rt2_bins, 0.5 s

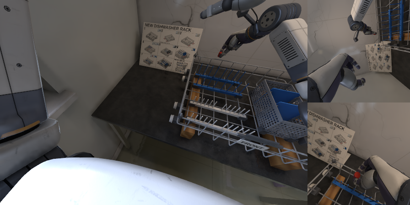R 752 -168 232, 0 32 -95, 100 0 0, 8, tips 16 31 125, 16 62 125, 6 45 62, -10 43 56, -22 42 51. L 458 -20 453, 49 70 -51, -84 54 -6, 20, tips 15 -22 124, 15 -71 126, 7 -44 74, -10 -40 66, -21 -39 60. Base. Camera 122 22 513, 59 17 -79, 28 -96 0

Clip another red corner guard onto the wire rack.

0 128 128 128 128 128 128 255 128 128 128 128 128 128 128 128 128 128 128 128 128 128 128 128 128 128 128 128 128 204 128 128 128 128 128 128 128 128 128 128 128 128 128 128 128 130 150 123
